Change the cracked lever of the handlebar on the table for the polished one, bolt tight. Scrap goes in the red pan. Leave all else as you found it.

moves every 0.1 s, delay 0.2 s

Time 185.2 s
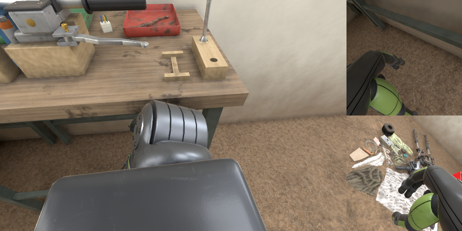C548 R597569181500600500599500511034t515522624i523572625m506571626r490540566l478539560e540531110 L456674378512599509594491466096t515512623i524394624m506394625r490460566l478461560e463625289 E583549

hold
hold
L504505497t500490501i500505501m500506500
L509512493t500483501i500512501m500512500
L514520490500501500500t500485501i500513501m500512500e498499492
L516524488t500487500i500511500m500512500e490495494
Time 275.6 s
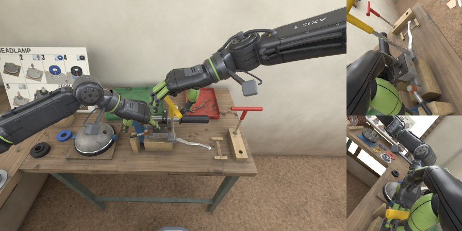C546 R489575326463593494409463483060t514510624i524585625m507584625r490540566l478539560e580508294 L469612338502599515400503493070t515513623i515397625m507457575r490460566l478461559e384574289 E500547

R479499512500482501500 Li503510502
R487499512500482501500
R494499510500483500500
R499499505500490500500 Li503512503
hold
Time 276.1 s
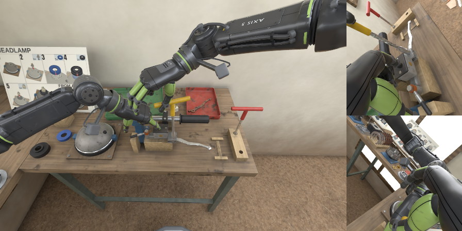C547 R479575330467593482418462456060t515510624i524585625m507584625r490540566l478539560e564517305 L469612338502599515400503493071t515513623i515397624m507457575r490460566l478461559e384574289 E500547

hold
hold
hold
hold
hold
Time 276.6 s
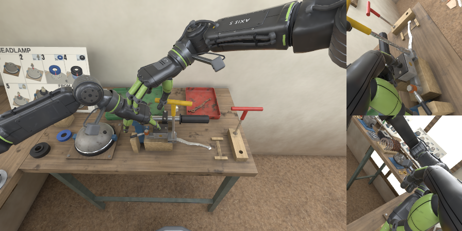C547 R479575330468593480421462452060t515510624i524585625m507584625r490540566l478539560e563518306 L469612338502599515400503493071t515513623i515397624m507457575r490460566l478461559e384574289 E500547

hold
hold
hold
hold
hold
hold
hold
R501499499500499500500
hold
Li502512503
hold
hold
hold
hold
hold
hold
Li503512503
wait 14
R505489501502498498500t500505500i500494500m500495500e503501500
R512480504506494494500e504501500
R527486508512486487500t500505500i500494500m500495500e501501500
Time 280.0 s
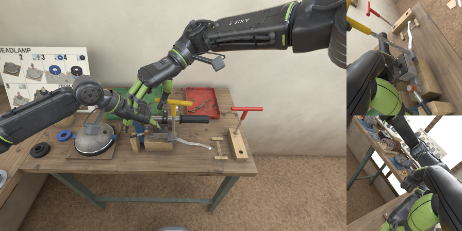C547 R480575330469593480421463451060t515510624i524584625m507584625r490540566l478539560e563518306 L469612338502599515400503493071t515513623i515397624m507457575r490460566l478461559e384574289 E500547

R538500510516481481500t500501500i500499500m500499500e494497500
R534513509514483483500t501509499i500496500m500495499r500500499l501500499e495500501
R524518506510488488500t500502500i500499500m500498500r500500501l501500500e497504502
R513514503505495493500t501509499i500495500m500495499r500500499l500500499e500504501
R505506500502501497500t500498500i500500501m500501500r500500501l500500501
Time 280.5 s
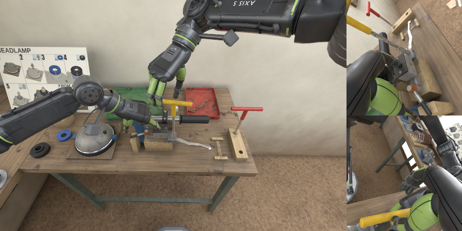C546 R495574335496600497431495427043t515519624i524577625m507577625r490540565l479539559e563518306 L469612338502599515400503493071t515513623i515397624m507457575r490460566l478461559e384574289 E500547

R501502499501504500500i500501500l500500501
R500502499500505500500i500502500l501500500
R500502499500505500500
R500502499500508500500
R500501499500526500500
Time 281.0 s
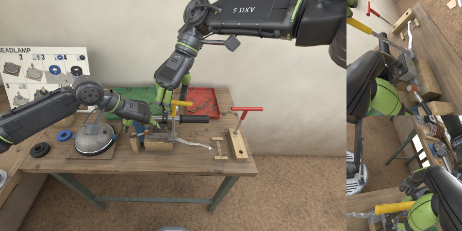C547 R497577336500600500429500430044t515518624i524577625m507577625r490540566l479539560e564518306 L469612338502599515400503493071t515513623i515397624m507457575r490460566l478461559e384574289 E500547

R500500498501545500500
R500499498501554500500
R499498498501556500500e509457466
R498498499501556500500
R497498500501554500500
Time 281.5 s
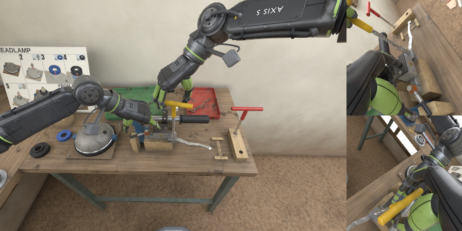C547 R496578336500600500401500489045t515517624i524577625m507577625r490540566l479539560e574505294 L469612338502599515400503493071t515513623i515397624m507457575r490460566l478461559e383574289 E500547

R499499501501543501500
R501499501501531500500e468475475
R500499501500522500500e479487485
R500498501500512500500
hold
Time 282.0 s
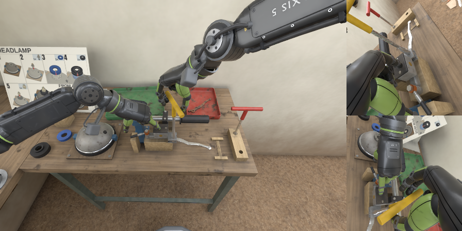C546 R496578337500600500424500565045t515517624i524577625m507577625r490540566l479539560e559487279 L469612338502599515400503493071t515513623i515397624m507457575r490460566l478461559e384574289 E500547

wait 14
Li502511503
hold
hold
hold
hold
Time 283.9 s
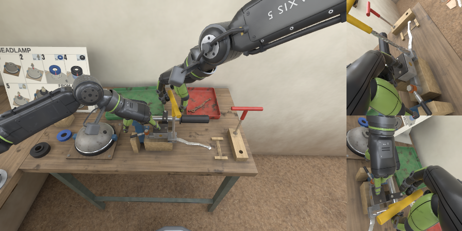C546 R496578337500600500426500567045t515517624i524577625m507577625r490540566l479539560e557486278 L469612338502599515400503494070t515513623i515397625m507457575r490460566l478461559e384574289 E500547

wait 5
R501499498501492500500
R501499498501484500500
R501495499500482500500e533519518
R501489499500484500500e530519514
R501483499500486500500e524515509
R501481498500488500500e518511506
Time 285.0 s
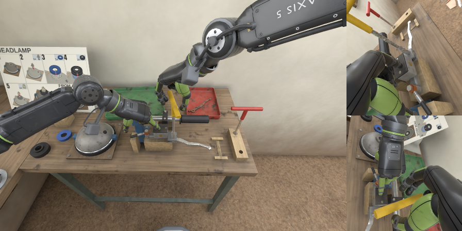C546 R496576336500600501412500548045t515517624i524577625m507577625r490540566l479539560e569493284 L469612338502599515400503494070t515513623i515398625m507457575r490460566l478461559e384574289 E500547

R501482499500492501500e511506502
R501486499499496500500e505502500
R500491499
R500496499500500500500
hold
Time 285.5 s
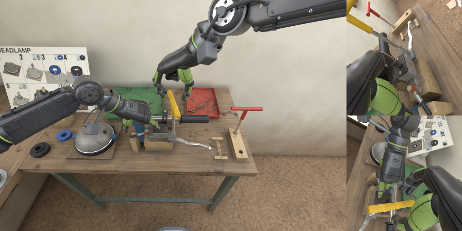C546 R496568336500600500407500536045t515517624i524577625m507577625r490540566l479539560e574496285 L469612338502599515400503494070t515513623i515398625m507457575r490460566l478461559e384574289 E500547

hold
hold
hold
R500500500
R499500500
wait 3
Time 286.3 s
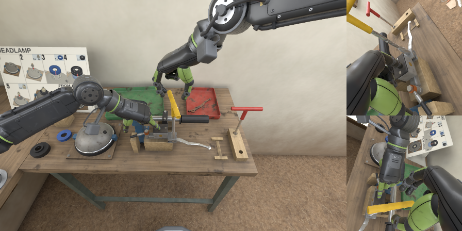C546 R496568336500600500407500536045t515517624i524577625m507577625r490540566l479539560e574496285 L469612338502599515400503494070t515513623i515398625m507457575r490460566l478461559e384574289 E500547

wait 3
R499498499500499501500
R495497499501498503500
R490495498501497506500e501502502
R485493498502496508500e500502503
R481490498503495510500e501504504
R478486499504494512500e502506505
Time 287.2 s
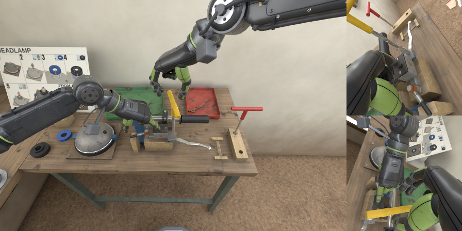C546 R492567336494600502406494533045t515517624i524577625m507577625r490540566l479539560e574496286 L469612338502599515400503494070t515513623i515398625m507457575r490460566l478461559e384574289 E500547

R475483500506495515500e503507506
R474480502507496517500e503508507
R475477505508497517500e503509507
R477475508509499517500e503510508
R479474511510502517500e504512509
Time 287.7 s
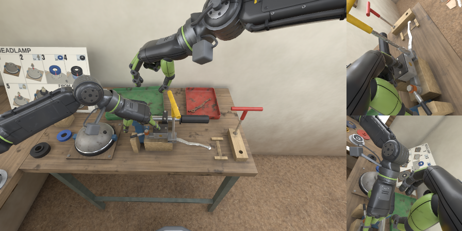C546 R479558337469595510408467523045t515517624i524577625m507577625r490540566l479539560e575500289 L469612338502599515400503494070t515513623i515398625m507457575r490460566l478461559e384574289 E500547

R483475514510505515500e504512509
R488477517510507513500e504513509
R493479521510509511500e505514509
R498485522508511508500e505514509
R503491522506513504500e505514509
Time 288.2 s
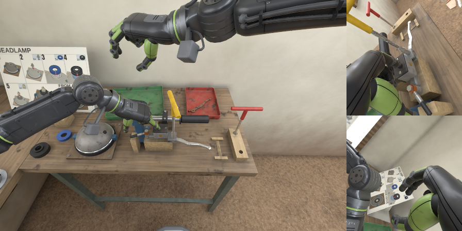C546 R469544346447580530422441520045t515517624i524577625m507577625r490540566l479539560e577505293 L469612338502599515400503494070t515513623i515398625m507457575r490460566l478461559e384574289 E500547

R507497520504513500500e505515509
R511505516501512495500e505515508
R513511512499510492500e505515508
R517516508496509489500e506515507
R522521504492508487500e507515506
